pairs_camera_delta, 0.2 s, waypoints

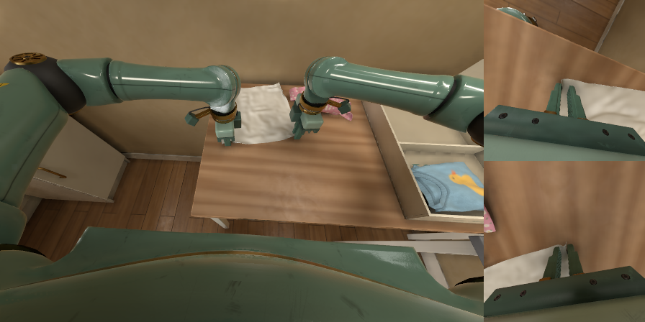R 187 -94 546, 0 45 89, 6 89 -45, 14. L -47 -70 534, 0 44 90, -8 -90 44, 13. Base. Head 3 64. Camera 460, 0 -45 -90

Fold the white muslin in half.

R: position x=+0 y=-1 z=+4 rotation rx=-0.4 ry=+0.0 rz=+0.0 grip=-3 | L: position x=+0 y=-1 z=+3 grip=-3 | base forward=+0 left=+0 turn_left=+0.0
